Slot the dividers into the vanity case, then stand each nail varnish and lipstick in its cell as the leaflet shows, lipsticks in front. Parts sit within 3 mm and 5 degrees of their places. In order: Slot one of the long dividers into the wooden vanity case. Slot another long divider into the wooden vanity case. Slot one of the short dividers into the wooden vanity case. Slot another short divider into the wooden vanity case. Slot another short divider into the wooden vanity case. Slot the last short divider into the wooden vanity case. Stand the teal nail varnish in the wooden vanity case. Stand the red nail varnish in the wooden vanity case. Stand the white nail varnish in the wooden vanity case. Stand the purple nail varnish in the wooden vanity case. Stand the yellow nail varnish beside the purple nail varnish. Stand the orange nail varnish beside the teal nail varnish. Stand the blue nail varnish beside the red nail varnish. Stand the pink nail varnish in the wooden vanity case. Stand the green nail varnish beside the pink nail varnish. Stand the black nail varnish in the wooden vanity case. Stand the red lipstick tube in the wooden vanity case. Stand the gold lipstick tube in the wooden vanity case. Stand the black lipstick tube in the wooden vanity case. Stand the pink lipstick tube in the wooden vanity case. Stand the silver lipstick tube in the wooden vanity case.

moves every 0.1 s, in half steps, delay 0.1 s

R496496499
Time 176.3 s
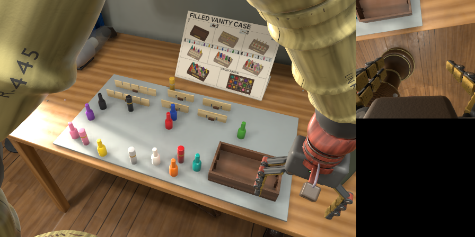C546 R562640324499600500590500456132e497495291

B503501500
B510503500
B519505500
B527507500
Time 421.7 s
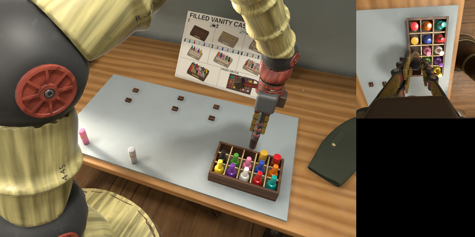C546 R559658391500600500465500406022e505515339

hold
R496496499
hold
R496496500
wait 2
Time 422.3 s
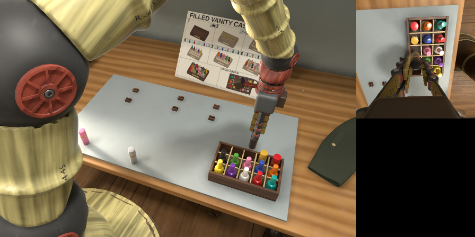C546 R559658391500600500465500406022e504515339

hold
R499510497
R500526496
R500548496
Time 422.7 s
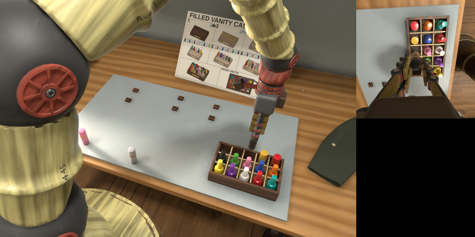C546 R558660391500600500465500406022e505516339

R500560500
R498566499
R498562499
R497548497
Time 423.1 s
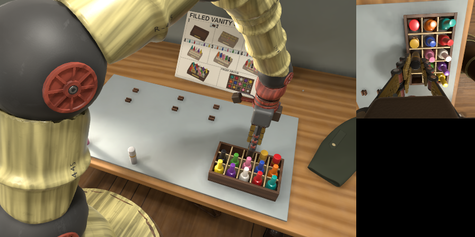C546 R559673391499600500465500406022e509523343

R497532497
R496514499
R498504499500500500510
R498500499500500500508
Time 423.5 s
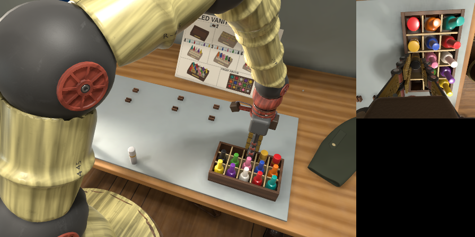C546 R559680391500600500465500406022e512528345

hold
hold
hold
hold
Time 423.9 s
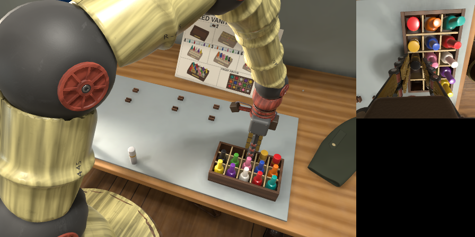C546 R559681391500600500465500406030e512529346

hold
hold
R498476499
R494456500
R468442505501498498500
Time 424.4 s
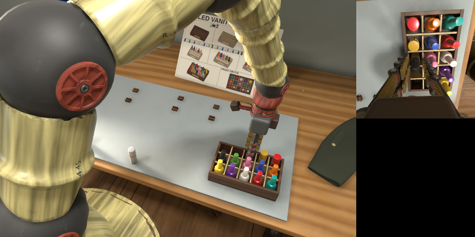C546 R559678391500600500465500406030e511528345

R435446507500494500513
R411462514500490500500
R397486515500490500500
R391498515499490502500
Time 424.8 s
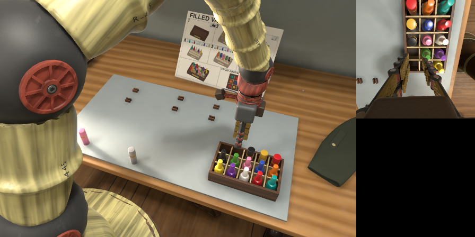C546 R545669393501600501470501405032e502519343

R389500514499490502500
R390498517499488502500
R391498515499488502500
R391496515501488503500
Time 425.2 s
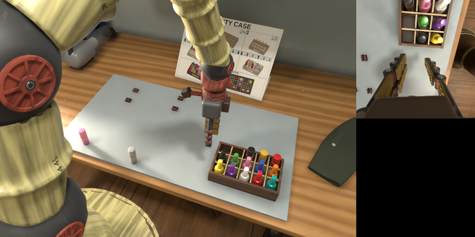C546 R521669397501600500478500403043e490515345

R391496515501490503500
R391498515501490503500
R391498515499488502500
R392498513499488502500
